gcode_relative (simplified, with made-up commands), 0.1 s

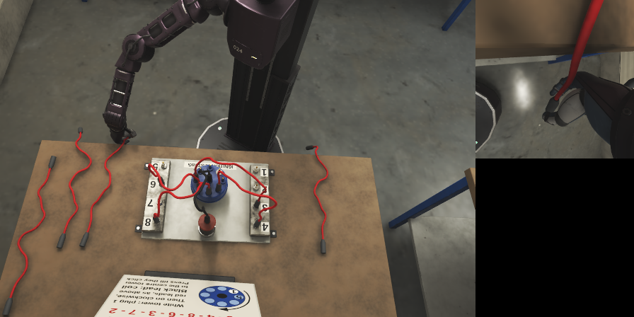R 425 -339 739, -61 9 -79, 72 -36 -60, 33, tips 12 17 104, 20 62 105, 5 63 106, -8 33 55, -18 33 50. Base. Camera 882 333 2069, -42 -16 -90, -51 86 8

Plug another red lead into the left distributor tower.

G91 G1 X0.0 Y0.0 Z0.0 A0.0 B0.0 C0.0 S20.8
M100 (thumb) 1.1 10.9 0.0
M100 (index) -2.0 -6.9 1.0
M100 (middle) -2.0 -10.7 0.0
